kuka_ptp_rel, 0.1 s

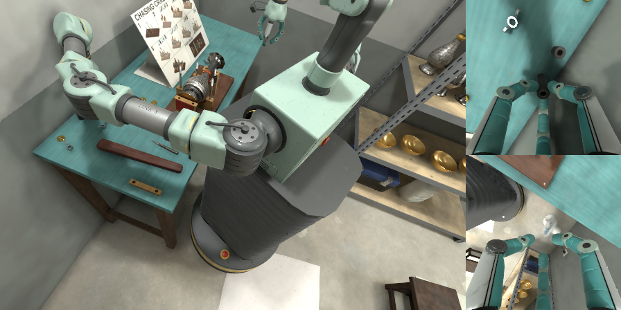R joints 132 65 -115 119 -107 115 -102, 383 -339 1030, 0 0 -100, 42 -91 0, 33, tips 0 -25 146, 22 12 146, -22 12 146. L joints 85 29 -86 53 -137 109 74, 655 311 862, 5 13 -99, 9 99 13, 19, tips 0 17 147, 15 -9 147, -15 -9 147. Torso joints 307. Base. Camera -83 478 1522, 27 -50 -83, -71 -68 18

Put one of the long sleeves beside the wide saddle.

R: GRIP(33.8)
L: GRIP(1.9)
L: SET_thumb({thumb_x 0.0, thumb_y -1.1, thumb_z -1.7})
L: SET_index({index_x -2.4, index_y 1.7, index_z -2.6})
L: SET_middle({middle_x 1.7, middle_y 1.0, middle_z -3.9})
